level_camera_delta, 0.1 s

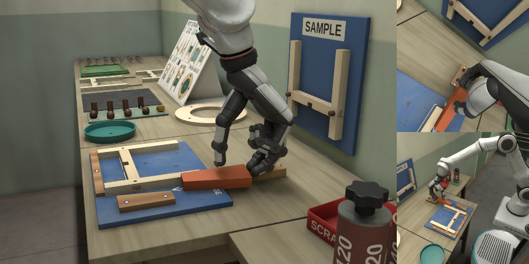R 72 312 718, -33 94 -10, 90 35 28, 54, tips 21 29 176, 33 104 178, 9 105 178, -14 57 94, -30 56 85. Base. Camera 362, -1 33 94, 100 2 0

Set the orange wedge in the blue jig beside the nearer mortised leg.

R500505500499500499501t500500500i500500500m500500500r500500500l500500500 B500500500
